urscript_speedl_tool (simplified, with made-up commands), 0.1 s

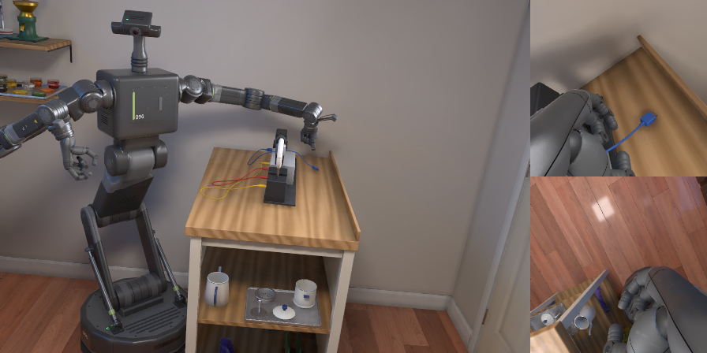R -500 608 1545, 83 49 25, -40 85 -35, 11, tips 17 29 107, 18 65 108, 6 44 74, -10 40 66, -22 39 60. L 287 690 2253, 10 99 -5, 0 -5 -100, 17, tips 17 -24 106, 17 -69 108, 6 -43 74, -10 -40 66, -22 -39 60. Base. Camera 812, 3 35 94, 100 -9 0

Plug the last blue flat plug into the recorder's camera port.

right: speedl(in_tool([0.000, 0.000, 0.000, 0.00, 0.00, 0.00]), a=5)
right: rq_move(226)
right: set_thumb([0.000, 0.000, 0.000])
right: set_index([0.000, 0.000, 0.000])
right: set_middle([0.000, 0.000, 0.000])
right: set_ring([0.000, 0.000, 0.000])
right: set_little([0.000, 0.000, 0.000])
left: speedl(in_tool([0.137, -0.077, 0.063, 0.14, -0.10, -0.35]), a=5)
left: rq_move(209)
left: set_thumb([0.000, 0.000, 0.000])
left: set_index([0.000, 0.000, 0.000])
left: set_middle([0.000, 0.000, 0.000])
left: set_ring([0.000, 0.000, 0.000])
left: set_little([0.000, 0.000, 0.000])
set_base([0.000, 0.000, 0.00])
